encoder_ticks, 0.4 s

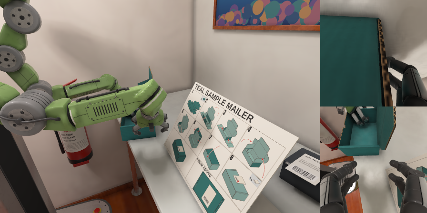R joints 8 -26 74 49 81 -119 46, 481 -93 115, 9 63 -77, 99 -14 -1, 76, tips 18 -46 147, 18 46 147, -18 46 147, -18 -46 146. L joints 12 -35 44 84 32 -70 -94, 493 240 15, 58 -7 -81, 13 99 1, 5, tips 19 9 128, 18 -12 126, -18 -12 128, -18 9 129. Torso joints 729. Base. Camera 375 -710 490, 22 88 -42, 96 -27 -7
2141,1756,2894,2611,2964,692,2571,76,18,-46,147,18,46,147,-18,46,147,-18,-46,146,2190,1654,2543,3009,2415,1251,982,5,19,9,128,18,-12,126,-18,-12,128,-18,9,129,729,0,0,2048

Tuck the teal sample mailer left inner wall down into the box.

2062,1756,2854,2630,2904,794,2560,76,18,-46,146,18,46,147,-18,46,147,-18,-46,146,2189,1655,2529,3006,2411,1282,970,0,19,3,123,18,-4,122,-18,2,119,-18,-7,118,729,0,0,2048
